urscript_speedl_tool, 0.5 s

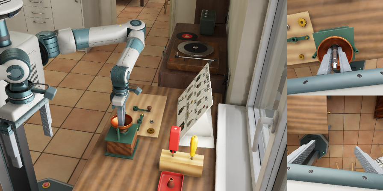R -308 620 694, 0 100 0, -36 0 -93, 128. L -95 925 1207, 0 100 1, -20 1 -98, 19. Base. Camera 1080, 0 54 84, 100 -1 0

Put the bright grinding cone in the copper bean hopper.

speedl(in_tool([0.000, 0.001, 0.000, 0.00, 0.00, 0.00]), a=5) # right
rq_move(0) # right
speedl(in_tool([0.001, 0.000, -0.004, 0.01, -0.01, 0.00]), a=5) # left
rq_move(187) # left
set_base([0.000, 0.000, 0.000])
